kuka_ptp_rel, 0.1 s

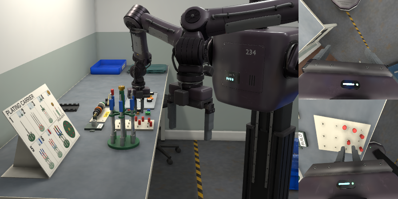R joints 140 57 92 98 41 19 51, 24 -653 88, 0 0 -100, -83 55 0, 21. L joints 129 17 -118 90 -75 37 158, 506 76 315, 0 0 -100, 0 100 0, 110. Torso joints 732. Base. Camera 1198 642 659, -67 -69 -28, -72 70 -1

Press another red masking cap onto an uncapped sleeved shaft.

R: PTP_REL {A1 -0.04, A2 0.57, A3 0.27, A4 -0.22, A5 -0.24, A6 -0.42, A7 -0.10}
